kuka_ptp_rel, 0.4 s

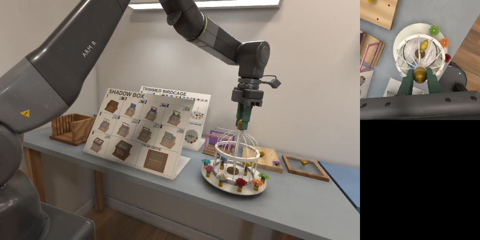R joints 35 46 56 0 77 -150, 533 -407 1012, 1 0 -100, -90 -43 0, 25. Torso joints 449. Base. Camera -93 -362 1162, 93 26 -25, 29 -95 9

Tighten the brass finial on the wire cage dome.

PTP_REL {A1 -0.02, A2 -0.08, A3 0.01, A4 -0.12, A5 0.07, A6 50.98}
GRIP(17.5)
